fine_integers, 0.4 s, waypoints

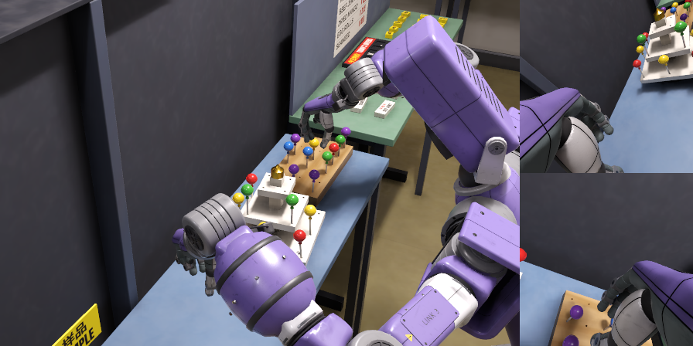R 515 -218 178, 1 -1 -100, 95 -30 1, 28, tips 15 25 125, 24 68 126, 6 68 125, -10 40 66. L 489 360 216, 0 0 -100, -77 64 0, 42, tips 15 -18 124, 24 -75 126, 6 -75 126, -10 -41 66. Camera 50 1063 980, 36 -75 -55, -90 -44 2
51469,-21838,17753,25185,18489,21,2820,1530,2514,12476,2415,6827,12565,591,6841,12514,-978,4015,6595,48940,36002,21559,13277,-28458,2,4171,1492,-1832,12443,2368,-7522,12556,597,-7486,12554,-985,-4061,6557

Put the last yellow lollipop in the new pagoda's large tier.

56062,-33138,12975,29084,11777,-34,2833,1516,2519,12478,2417,6821,12566,593,6836,12517,-976,4014,6604,48936,35996,21564,13275,-28459,-4,4216,1479,-1792,12447,2381,-7561,12553,594,-7494,12552,-991,-4102,6537
